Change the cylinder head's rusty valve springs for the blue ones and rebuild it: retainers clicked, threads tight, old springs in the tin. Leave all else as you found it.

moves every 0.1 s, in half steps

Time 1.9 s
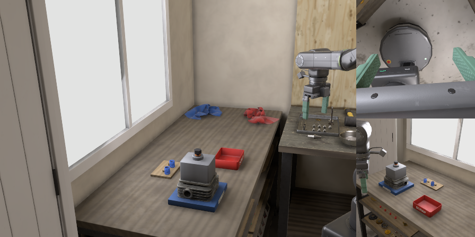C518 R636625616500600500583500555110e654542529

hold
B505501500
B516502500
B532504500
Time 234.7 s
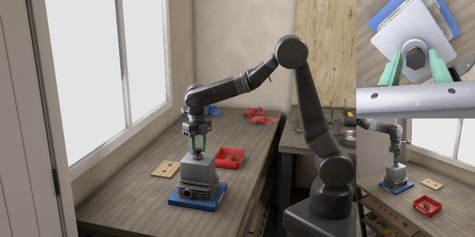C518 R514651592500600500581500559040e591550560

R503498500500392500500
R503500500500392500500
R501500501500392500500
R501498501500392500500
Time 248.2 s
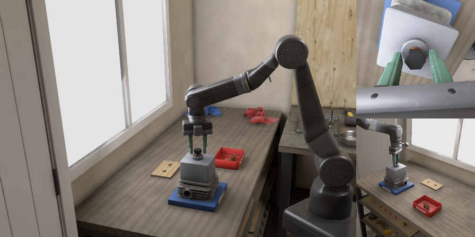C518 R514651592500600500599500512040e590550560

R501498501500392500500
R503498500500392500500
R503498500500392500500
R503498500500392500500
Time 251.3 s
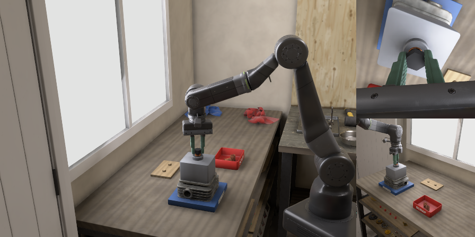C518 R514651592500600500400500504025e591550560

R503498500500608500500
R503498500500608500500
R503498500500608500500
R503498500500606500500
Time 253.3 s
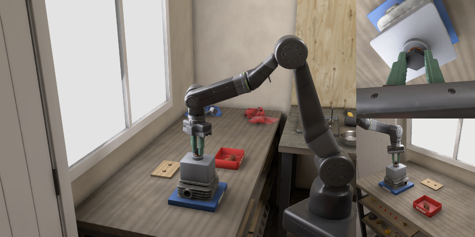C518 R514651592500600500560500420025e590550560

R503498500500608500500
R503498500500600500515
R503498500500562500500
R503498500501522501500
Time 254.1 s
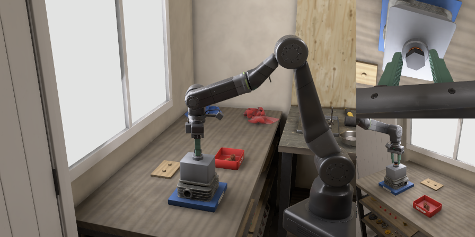C518 R514651592500600500495500400040e590550560

R503500500500454500500
R503498500500416500500
R501498501500396500500
R503498500500392500500
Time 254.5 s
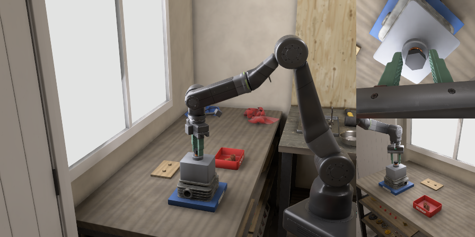C518 R514651592500600500546500411040e590550560

R503498500500392500500
R503498500500394500500
R503500500500394500500
R503500500500392500500
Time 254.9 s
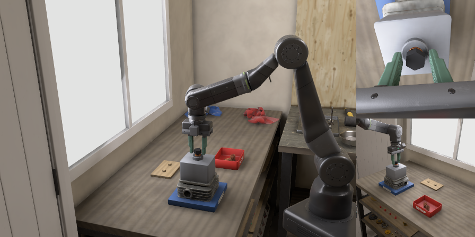C518 R514651592500600500596500472040e590550560

R503498500500392500500
R501498501500392500500
R501498501500392500500
R503498500500394500500
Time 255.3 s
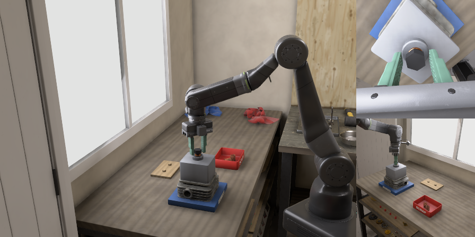C518 R514651592500600500586500550040e590550560

R503498500500394500500
R503498500500392500500
R503500500500392500500
R503500500500392500500
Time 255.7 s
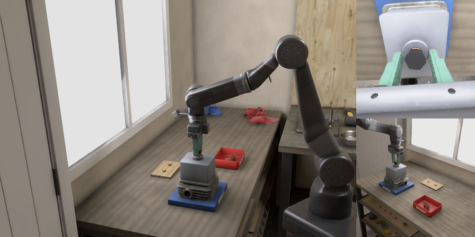C518 R514651592500600500524500597040e590550560

R503498500500392500500
R503498500500394500500
R503498500500394500500
R503498500500392500500
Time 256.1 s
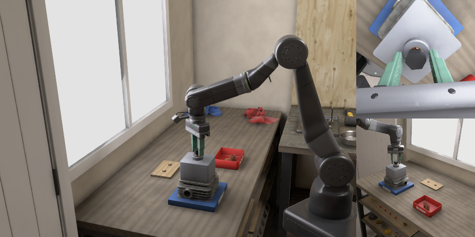C518 R514651592500600500447500585040e590550560

R503498500500392500500
R501500501501392501500
R501500501501392501500
R503498500500394500500
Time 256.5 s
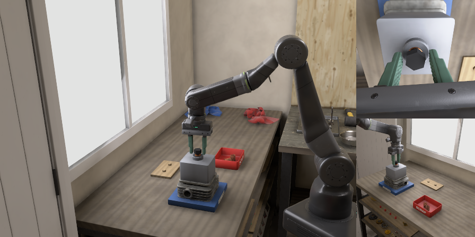C518 R514651592500600500402500520040e590550560

R503498500500394500500
R503498500500400500500
R503498500500436500500
hold
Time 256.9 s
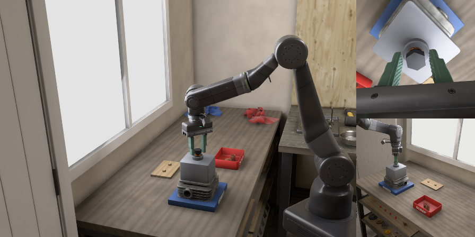C518 R514651592500600500411500455040e590550560

hold
R503498500500500500460
hold
hold
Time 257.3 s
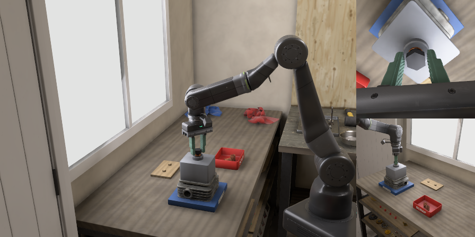C518 R514651592500600500411500453034e590550560

hold
hold
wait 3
R503500500500544500500
R503500500500590500500
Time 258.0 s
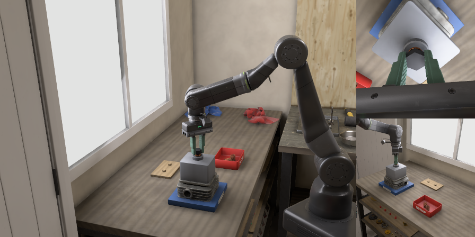C518 R514651592500600500410500457025e590550560

R503500500500606500500
R503500500500606500500
R503500500500606500500
R503500500500606500500
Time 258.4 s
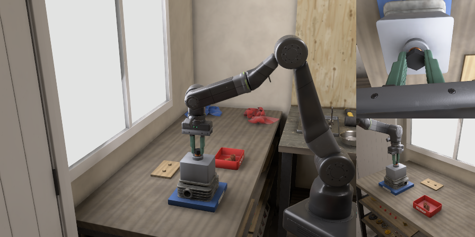C518 R514651592500600500406500533025e590550560

R503500500500608500500
R503500500500608500500
R503500500500606500500
R503500500500606500500
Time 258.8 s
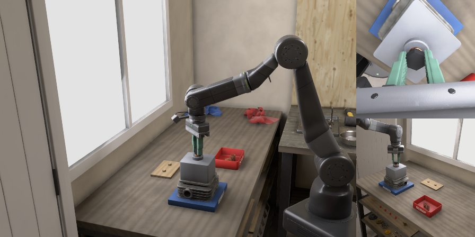C518 R514651592500600500467500595025e590550560

R503500500500608500500
R503500500500608500500
R503500500500606500500
R503500500500606500500
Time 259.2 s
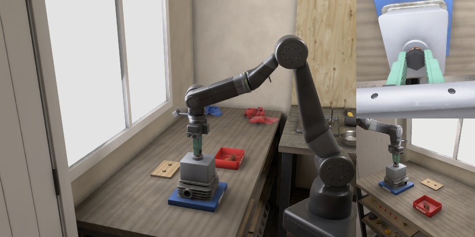C518 R514651592500600500545500589025e590550560

R503500500500606500500
R503500500500606500500
R503500500500608500500
R503500500500608500500
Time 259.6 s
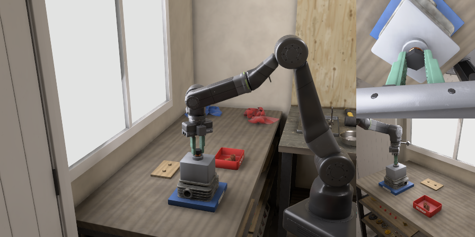C518 R514651592500600500596500530025e590550560

R503500500500606500500
R503500500500602500500
R503500500500586500500
R503500500500568500500
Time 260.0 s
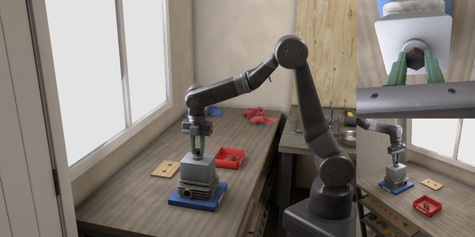C518 R514651592500600500591500458025e590550560

R503500500500558500500
R503500500500556500500
R503500500500558500500
R503500500500554500500
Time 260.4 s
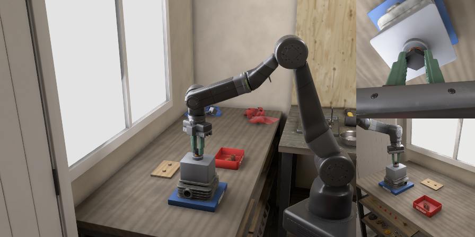C518 R514651592500600500566500425025e590550560

R503500500500534500500
R503500500500514500500
hold
hold
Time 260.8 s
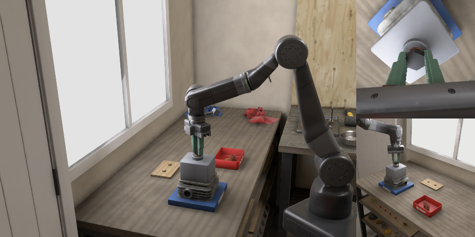C518 R514651592500600500555500416025e590550560

R503500500500504500525
hold
hold
hold
hold
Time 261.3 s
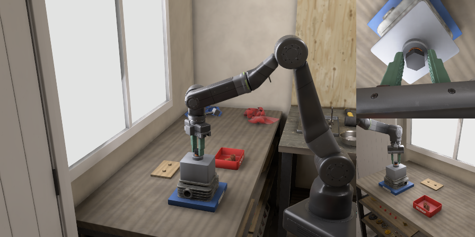C518 R514652592500600500554500416046e590550560

hold
R503492500
R503482500
R503464500
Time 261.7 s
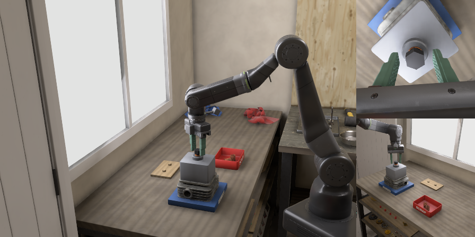C518 R514650592500600500553500415050e591550560

R504444498
R513430498500500500530
R524422494
R538420488
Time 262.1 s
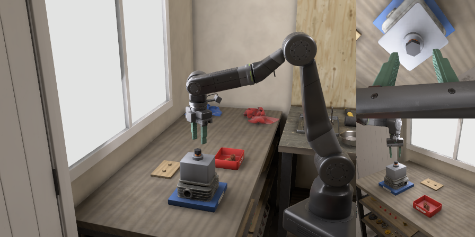C518 R517636591500600500553500415050e598547558

R550420483
R556428483
R553436483
R542450486
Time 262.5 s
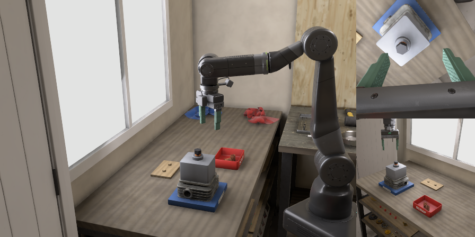C518 R527621587500600500553500415080e612543555

R528468490
R515484495
hold
R501498501
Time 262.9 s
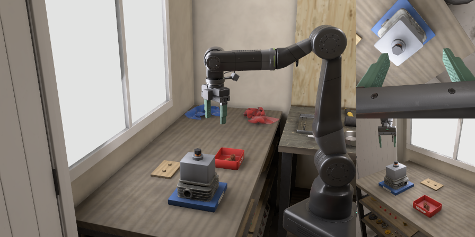C518 R531616586500600500553500415080e617542554

hold
hold
hold
hold
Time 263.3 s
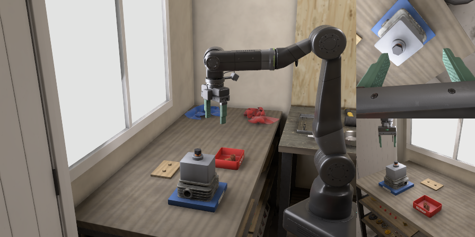C518 R531616586500600500553500415080e617543554

hold
hold
R501500501
hold
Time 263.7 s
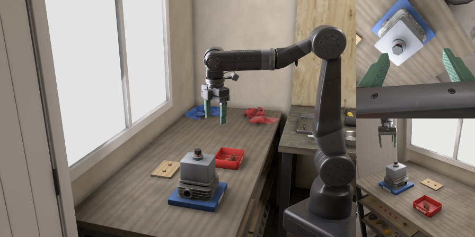C518 R531616586500600500553500415080e617543554

done
